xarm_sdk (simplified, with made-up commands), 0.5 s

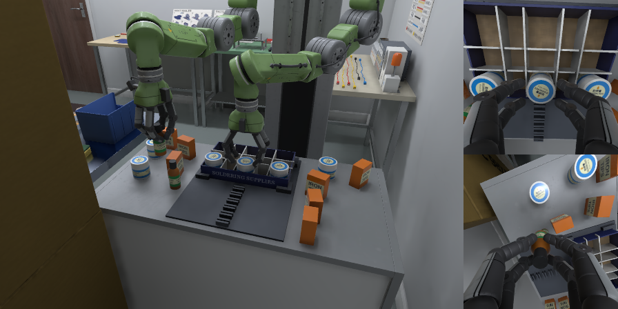R 580 -297 158, 1 0 -100, -96 30 -1, 8, tips 19 -12 145, 18 12 145, -18 9 145, -18 -10 145. L 484 -83 71, 1 0 -100, -1 100 0, 50, tips 19 33 146, 18 -33 146, -18 -33 147, -18 33 146. Base. Camera 1230 110 522, -83 -26 -50, -30 96 -1
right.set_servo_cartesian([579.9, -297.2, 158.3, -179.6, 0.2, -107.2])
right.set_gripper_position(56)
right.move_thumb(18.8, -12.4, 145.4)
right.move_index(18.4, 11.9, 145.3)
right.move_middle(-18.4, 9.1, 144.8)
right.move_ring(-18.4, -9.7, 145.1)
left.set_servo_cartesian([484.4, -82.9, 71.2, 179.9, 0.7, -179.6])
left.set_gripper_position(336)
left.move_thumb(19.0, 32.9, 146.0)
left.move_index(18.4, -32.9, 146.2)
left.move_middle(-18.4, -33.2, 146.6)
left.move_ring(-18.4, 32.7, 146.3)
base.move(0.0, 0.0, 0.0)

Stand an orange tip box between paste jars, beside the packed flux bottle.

right.set_servo_cartesian([518.1, -185.5, 165.5, -180.0, 0.0, -119.1])
right.set_gripper_position(0)
right.move_thumb(17.8, -4.8, 142.2)
right.move_index(18.4, 0.6, 140.2)
right.move_middle(-18.4, 1.7, 141.9)
right.move_ring(-18.4, -0.7, 141.1)
left.set_servo_cartesian([519.5, -44.0, 88.5, 179.8, 0.6, -179.5])
left.set_gripper_position(266)
left.move_thumb(18.3, 29.7, 146.0)
left.move_index(18.4, -26.9, 145.6)
left.move_middle(-18.4, -27.0, 146.1)
left.move_ring(-18.4, 26.6, 145.8)
base.move(0.0, -0.1, 0.0)
